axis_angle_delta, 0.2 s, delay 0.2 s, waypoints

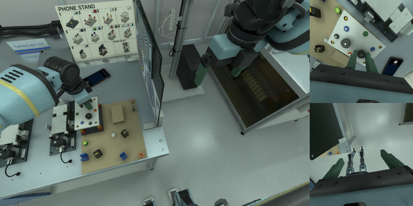R 393 -179 348, 0 0 -100, 0 -100 0, 110. L 561 245 107, 0 0 -100, 93 38 0, 25. Base. Camera 195 80 655, 46 -18 -87, -30 -95 4

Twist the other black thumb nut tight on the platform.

right position: 0.0 0.0 0.0
left position: 0.1 0.0 0.0; rotation: 0.00 -0.01 -1.00 48.8; gripper: 1.5
base: 0.0 0.0 0.0
